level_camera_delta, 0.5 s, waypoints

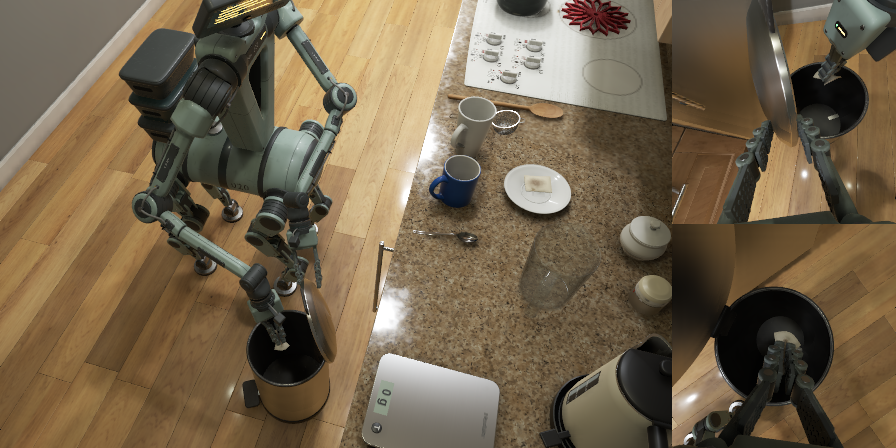R -169 1452 688, 20 95 -24, -89 8 -45, 3. L -80 1372 826, 15 75 -65, -99 11 -10, 34. Camera 1881, 0 80 60, 100 0 0

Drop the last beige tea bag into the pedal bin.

R500500500500499500539 L497501499500503503486
